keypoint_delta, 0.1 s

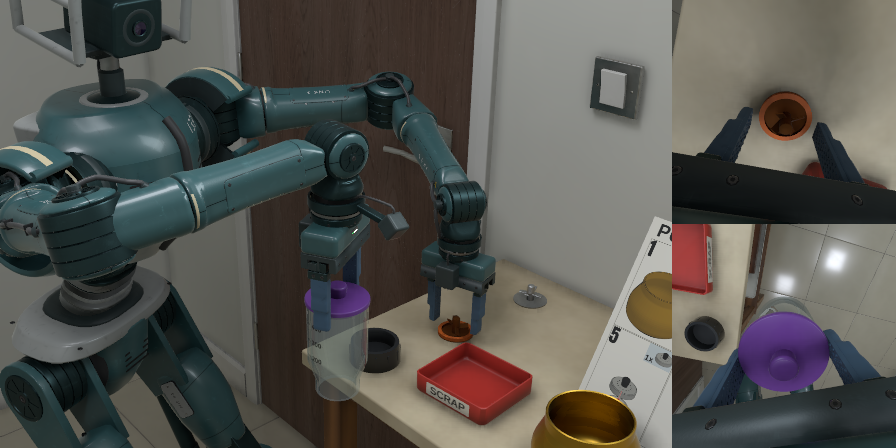R -5 566 966, -1 100 0, -40 0 -92, 82. L 187 753 1230, 0 100 -1, 81 0 -59, 66. Base. Camera 781, 0 43 90, 100 1 0

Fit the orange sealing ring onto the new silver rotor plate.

R500499500495501489505501511 L503509498493500492506501508
